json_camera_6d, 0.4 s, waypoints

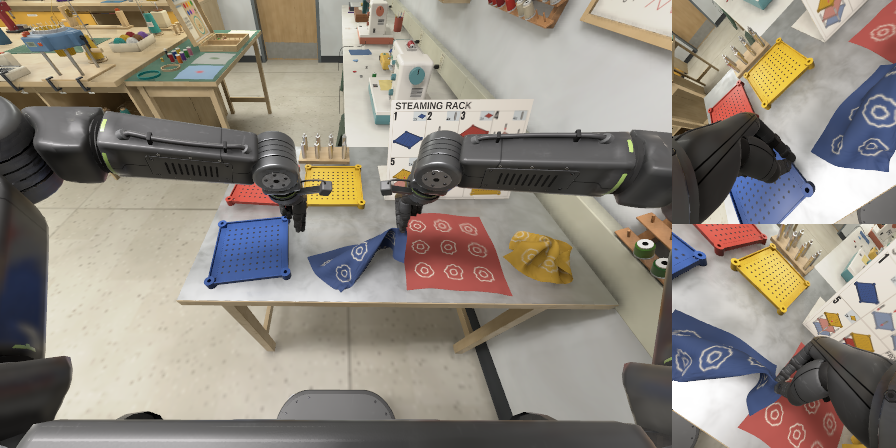R 147 8 535, 0 87 50, 0 -50 87, 0, tips 10 36 103, 14 43 105, 6 38 53, -8 36 47, -18 35 43. L -80 8 534, 0 86 50, 0 50 -86, 0, tips 8 -37 102, 17 -40 105, 5 -37 62, -8 -33 55, -18 -33 50. Base. Head 0 50. Camera 563, 0 -64 -77
{"right": {"position": [0.147, 0.008, 0.535], "rotation": [-1.000, 0.002, 0.000, -0.001, -0.501, 0.866], "gripper": 0.000, "thumb": [0.010, 0.036, 0.103], "index": [0.014, 0.043, 0.105], "middle": [0.006, 0.038, 0.053], "ring": [-0.008, 0.036, 0.047], "little": [-0.018, 0.035, 0.043]}, "left": {"position": [-0.080, 0.008, 0.534], "rotation": [1.000, -0.004, -0.001, 0.001, 0.503, -0.864], "gripper": 0.000, "thumb": [0.008, -0.037, 0.102], "index": [0.017, -0.040, 0.105], "middle": [0.005, -0.037, 0.062], "ring": [-0.008, -0.033, 0.055], "little": [-0.018, -0.033, 0.050]}, "base": [0.000, 0.000, 0.000], "head": [0.002, 0.874]}

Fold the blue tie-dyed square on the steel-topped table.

{"right": {"position": [0.146, 0.018, 0.536], "rotation": [-1.000, 0.002, -0.001, -0.001, -0.515, 0.857], "gripper": 0.000, "thumb": [0.014, 0.053, 0.096], "index": [0.017, 0.024, 0.096], "middle": [0.006, 0.038, 0.053], "ring": [-0.008, 0.035, 0.048], "little": [-0.018, 0.035, 0.043]}, "left": {"position": [-0.079, 0.013, 0.538], "rotation": [1.000, -0.011, 0.004, 0.009, 0.524, -0.851], "gripper": 0.017, "thumb": [0.011, -0.016, 0.104], "index": [0.015, -0.062, 0.107], "middle": [0.005, -0.037, 0.063], "ring": [-0.009, -0.033, 0.056], "little": [-0.018, -0.033, 0.050]}, "base": [0.000, 0.000, 0.000], "head": [0.003, 0.873]}
